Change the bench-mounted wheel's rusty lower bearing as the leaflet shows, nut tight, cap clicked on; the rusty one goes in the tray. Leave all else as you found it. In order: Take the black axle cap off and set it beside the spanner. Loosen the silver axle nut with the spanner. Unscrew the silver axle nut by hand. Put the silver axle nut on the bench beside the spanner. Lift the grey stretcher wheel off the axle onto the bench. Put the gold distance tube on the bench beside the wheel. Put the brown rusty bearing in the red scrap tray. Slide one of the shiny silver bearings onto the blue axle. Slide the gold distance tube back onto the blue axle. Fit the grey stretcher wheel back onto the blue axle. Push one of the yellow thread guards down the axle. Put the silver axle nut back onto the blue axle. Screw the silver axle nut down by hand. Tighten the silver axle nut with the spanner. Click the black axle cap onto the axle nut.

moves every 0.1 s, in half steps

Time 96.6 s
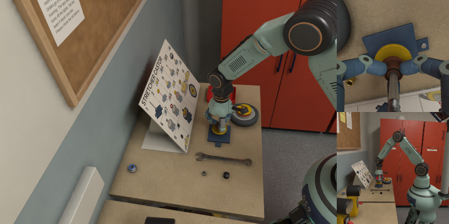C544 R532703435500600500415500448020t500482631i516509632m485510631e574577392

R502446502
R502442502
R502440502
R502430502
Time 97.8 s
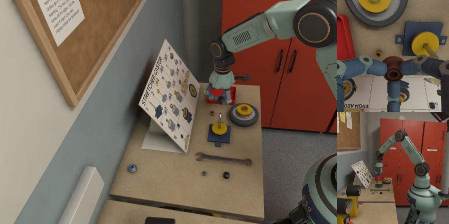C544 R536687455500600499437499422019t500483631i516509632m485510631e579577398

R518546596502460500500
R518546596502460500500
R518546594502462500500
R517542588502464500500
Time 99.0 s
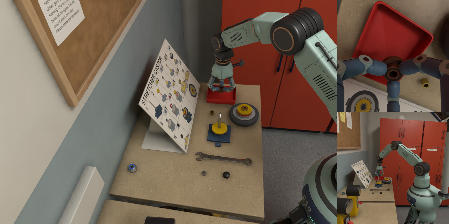C544 R541703488500600500478500402019t500482631i516509632m485510631e577598421

R500518500500498500500
R500534502
R500546502500498500500
R500550500
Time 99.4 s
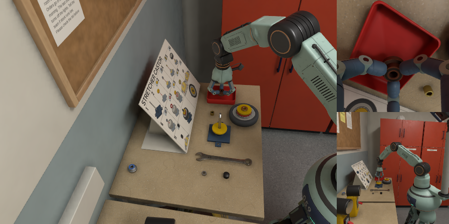C544 R541709488500600500480500402020t500482631i516509632m485509631e576601423

R500538500
R500522500t500516488i477486479m521485481
R500510500t500506496i491495494m508494495
Rt500499500i501500500m499500500
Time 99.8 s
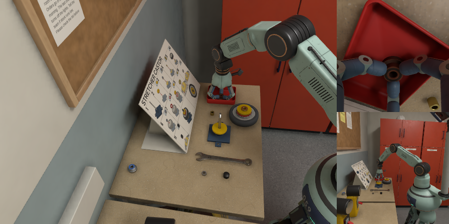C544 R541715488500600500480500402020t500482631i516509632m485509632e575604425

Rt500497500i503502500m498502500
Rt500495500i504503500m496503500
Rm497502500
hold
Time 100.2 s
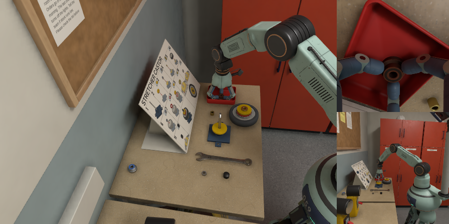C544 R541715488500600500480500402028t500478631i519511632m482511632e575604425

hold
hold
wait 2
R500476500t500496501i504502500m495502500
R500450500500502500500
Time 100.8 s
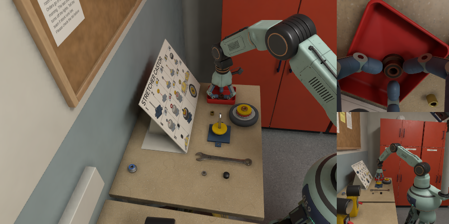C544 R541712488500600500480500402033t500475631i521512632m480512632e576603424

R502422500500514500500i504502501m495502501
R500402498500528500500t500498501
R497390494500538500500
R495394485498542500500
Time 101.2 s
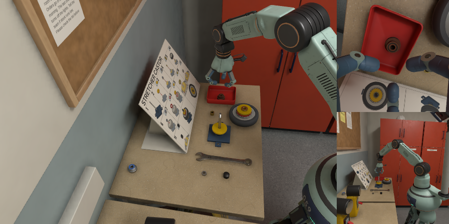C544 R541693488499600501462500407039t500472632i524514633m476514633e579593419

R487408460498546500500
R477430433498548498500
R469464410498546498500
R465492398500542500500
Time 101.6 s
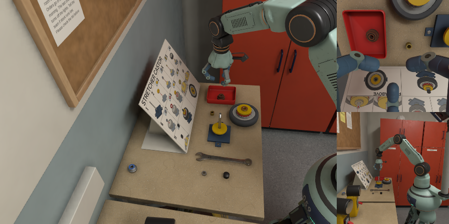C544 R536678471500600500429500429040t500472633i524514633m476514633e580582407

R464508396500538500500
R464514395498538500500
R464518395498538500500
R464518396498536500500
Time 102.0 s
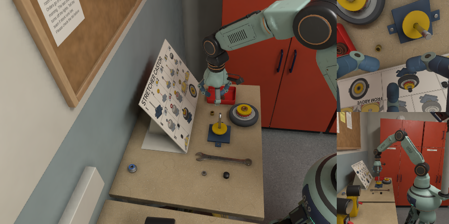C544 R529681451500600501414501449040t500472633i524514633m476514633e578575394

R464516396498534500500
R464516396498536502500
R464516396498536502500
R464516396498536500500
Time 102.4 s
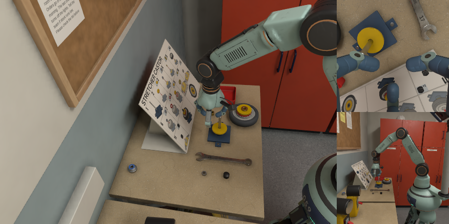C544 R521685425500600501402500478040t500472633i524514633m476514633e577571383

R464516396498536500500
R464516396498536500500
R463518399498536500500
R455518404498534500500
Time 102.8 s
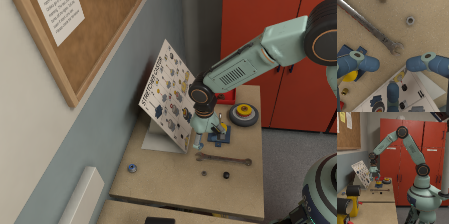C544 R513689402501600501400500505040t500472633i524514633m476514633e573571374

R435520418498530502500
R415522441498526502500
R402522474498516500500
R395520501498508500500
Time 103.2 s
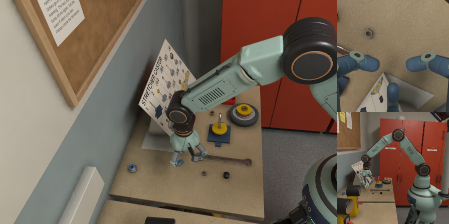C544 R494693391501600500402501521040t500472633i524514633m476514633e562578371

R394518520
R393518528
R391518528
R393518528
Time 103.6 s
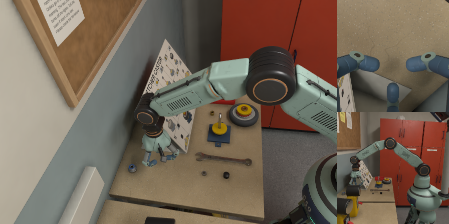C544 R473697396501600500402501522040t500472633i524514633m476514633e547595375

R395518528
R401516527
R421514523
R446510517
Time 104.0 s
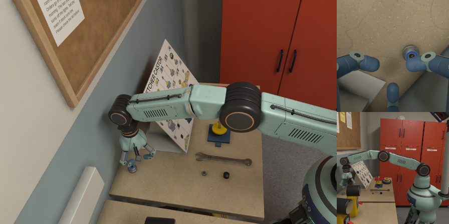C544 R451700401501600500402501522040t500472633i524514633m476514633e534622379

R471506509
R490502504
hold
hold
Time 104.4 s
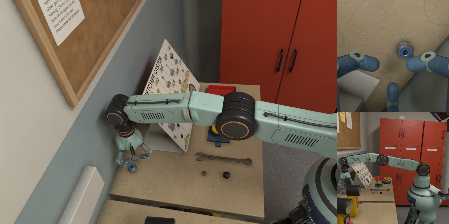C544 R449701402500600500402500522040t500472633i524514633m476514633e532632380

hold
B506502500
B514506500
B518508500
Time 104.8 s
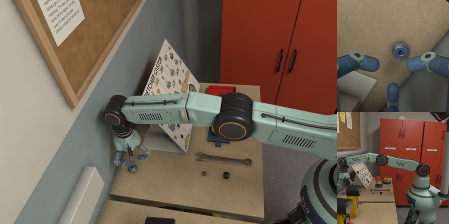C544 R445700400500600500402500522040t500472633i524514633m476514633e530631378

B512505500
hold
hold
hold
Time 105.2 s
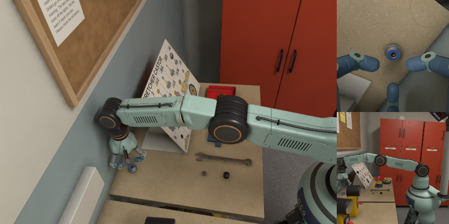C544 R444700399500600500402500522040t500472633i524514633m476514633e527631377

hold
hold
hold
hold
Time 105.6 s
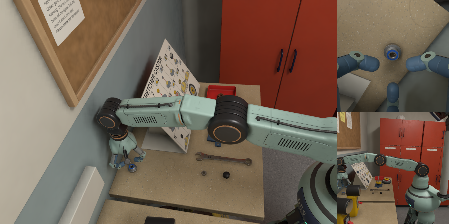C544 R443701399500600500402500522040t500472633i524514633m476514633e527631377

hold
hold
R498520502
R499540504
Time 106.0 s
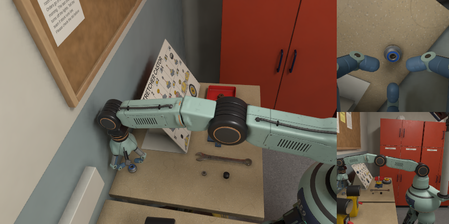C544 R443704399500600500402500522040t500472633i524514633m476514633e527632377

R499558504
R501564504
R500550502
R500528500
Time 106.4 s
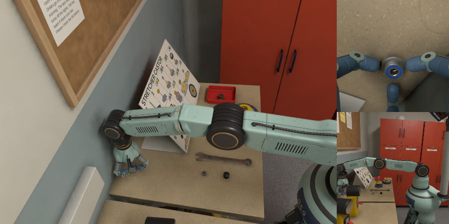C544 R443715400500600500402500522040t500472633i524514633m476514633e526639378

R498512500
R500504500
hold
Rt500506500i495497500m505497500
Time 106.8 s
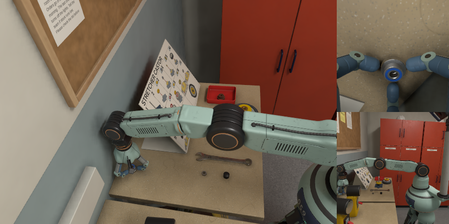C544 R443716400500600500402500522040t500472633i524514633m476514633e526639377

hold
Rt500506500
Rt500504500i495497500m505497500
Ri495497500m505497500
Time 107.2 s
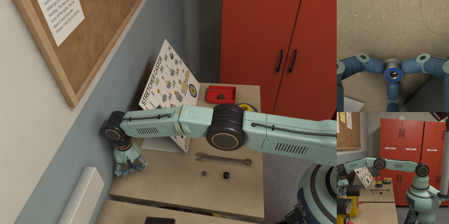C544 R443716400500600500402500522026t500479633i518511633m482511633e526639377

Rt500502500
Rt500503500
Rt500504500i500500499m500500499
Rt500502498i495498497m505498497
Rt500504496i491495494m509495494
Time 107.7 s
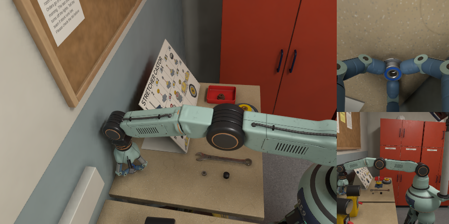C544 R443716400500600500402500522022t500481633i517510633m483510633e526639377

Rt500506495i487492492m512493492
Ri489493493
hold
hold
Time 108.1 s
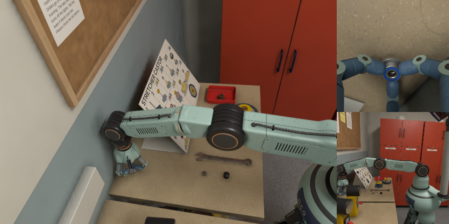C544 R443716400500600500402500522020t500481632i515509632m485508632e526639377

R500482500
R504464499m510494494
R522458496
R543460491
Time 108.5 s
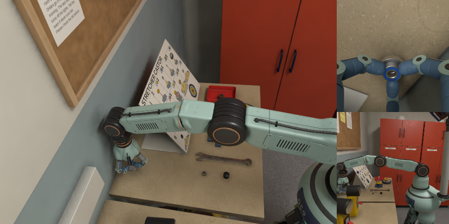C544 R444711400500600500402500522020t500481632i515509632m485508632e527630377

R568464482
R587470477
R599474475
R604476477
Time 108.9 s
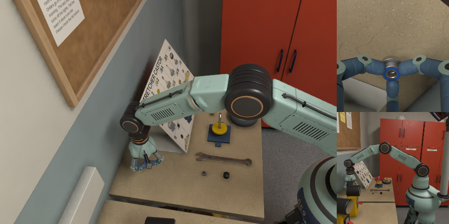C544 R460704396499600500402499522019t500481632i515509632m485508632e537602373

R604474477
R601474475
R603476475
R604474478
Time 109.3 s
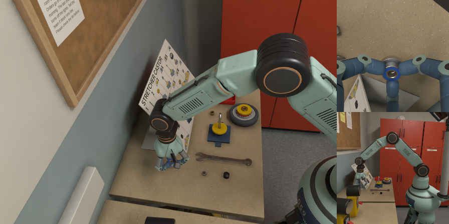C544 R485698390499600500402499522019t500481632i515509632m485508632e552583369

R602472489
R602472503
R594470529
R582470555
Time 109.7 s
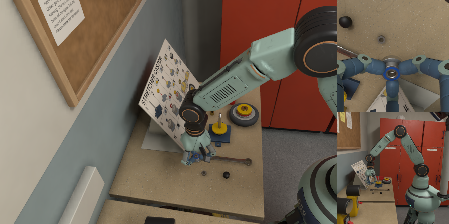C544 R505692390499600500402499522019t500481632i515509632m485508632e567570367

R566472576
R552474591
R546476596
R545476598502500498500
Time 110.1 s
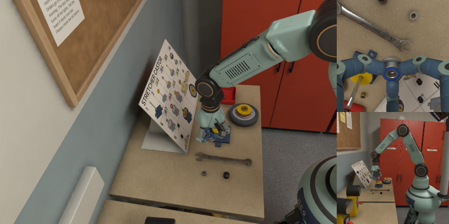C544 R520685410499600499402499522019t500481632i515509632m485508632e575567373

R545474596
R544474594
R538482581
R529490562
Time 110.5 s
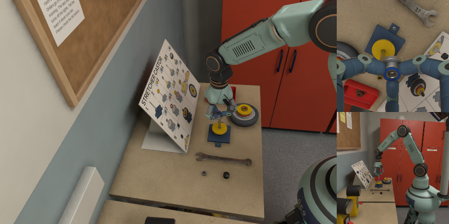C544 R528680428499600500402499522019t500481632i515509632m485508632e579567380

R517508540
R509522519
R503518508
hold
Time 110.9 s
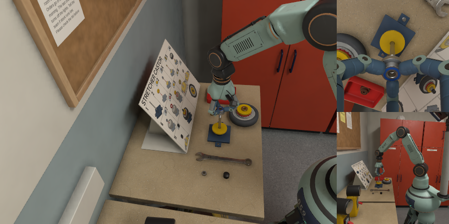C544 R532683435500600500402500522019t500481632i515509632m485508632e578569383

hold
hold
R500502498
R499506496
R499508496i491493493m510495494
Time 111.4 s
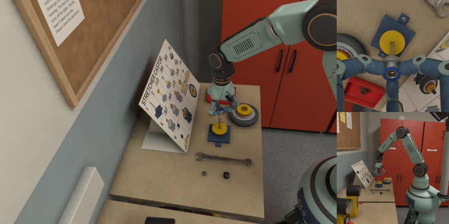C544 R532684435500600500402500522019t500481632i515509632m485508632e578569383

R500508498
R500508500
R500510500
R500508500
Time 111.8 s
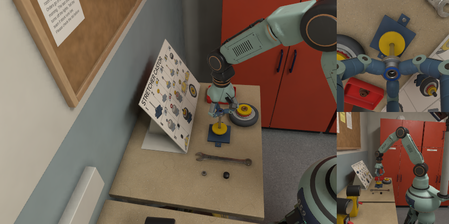C544 R532686435500600500402500522020t500481632i515508632m485508632e577570384

hold
hold
hold
R502516500
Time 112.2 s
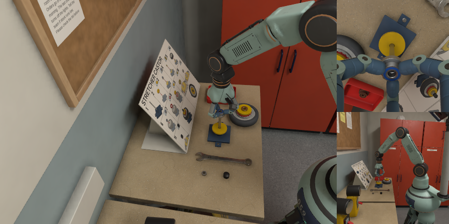C544 R531686435500600500402500522020t500481632i515508632m485508632e577570384

R502532500
R500540498
R500542498
R502548500
